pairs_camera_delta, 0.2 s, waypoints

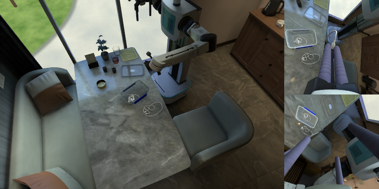R -3 -623 1338, 5 54 84, -51 -71 49, 116. L 97 -226 1291, 1 -15 99, 65 -75 -12, 11. Camera 2218, -5 -54 -84

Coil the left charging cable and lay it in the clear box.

R: position x=+2 y=-1 z=+0 rotation rx=-0.1 ry=+0.0 rz=+0.1 | L: position x=-1 y=-3 z=-5 rotation rx=+10.5 ry=-10.9 rz=-10.2 grip=-4
